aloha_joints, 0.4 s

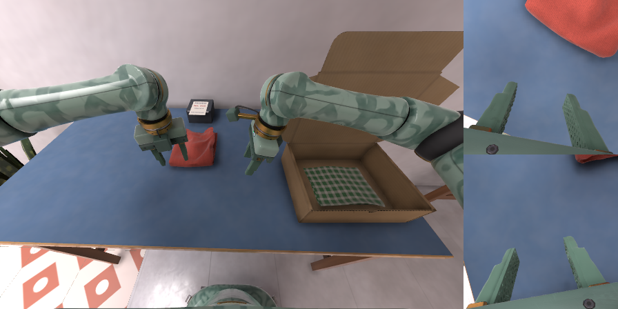R joints 95 31 -81 111 120 -100 20, 453 -49 944, 0 25 -97, 100 0 0, 53. L joints 101 43 -88 112 127 -111 123, 468 170 943, 1 -1 -100, 30 -96 1, 55. Torso joints 261. Base. Head 0 49. Camera 177 0 1292, 66 0 -75, 0 -100 0
[1.769, 0.743, -1.538, 1.954, 2.217, -1.939, 2.141, 0.50, 1.655, 0.536, -1.421, 1.929, 2.098, -1.737, 0.345, 0.49, 0.261, 0.000, 0.000, 0.000, 0.001, 0.851]

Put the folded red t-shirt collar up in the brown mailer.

[1.782, 0.755, -1.582, 1.897, 2.184, -1.910, 2.324, 0.50, 1.631, 0.450, -1.416, 1.821, 2.058, -1.713, 0.307, 0.49, 0.260, 0.000, 0.000, 0.000, 0.001, 0.851]
